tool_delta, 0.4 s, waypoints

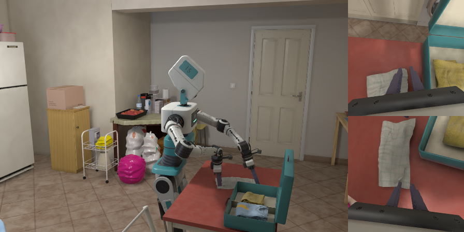R 304 846 1903, 16 94 30, -14 32 -94, 31. L 551 844 1886, 37 91 -19, -17 -14 -98, 26. Base. Camera 895, 0 21 98, 100 0 0

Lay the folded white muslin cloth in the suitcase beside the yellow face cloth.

R502477456489497490514 L522465447504497501509 B500500500
